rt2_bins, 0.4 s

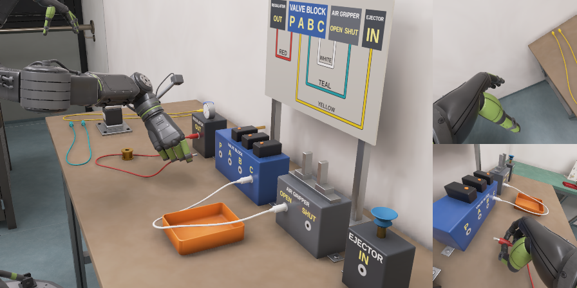R 454 -506 54, 41 -7 -91, -20 -98 -2, 1, tips 17 35 106, 18 58 108, 7 45 62, -10 43 56, -22 41 51. L 430 374 286, 0 0 -100, -100 0 0, 96, tips 15 12 123, 21 -106 124, 4 -106 125, -13 -107 122, -28 -104 102. Base. Camera -90 -1432 508, 53 77 -36, 82 -57 0

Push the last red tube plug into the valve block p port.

0 143 124 120 124 130 132 255 128 128 128 128 128 128 128 128 128 128 128 128 128 128 128 128 128 128 128 128 128 0 128 128 128 128 128 128 128 128 128 128 128 128 128 128 128 128 128 128
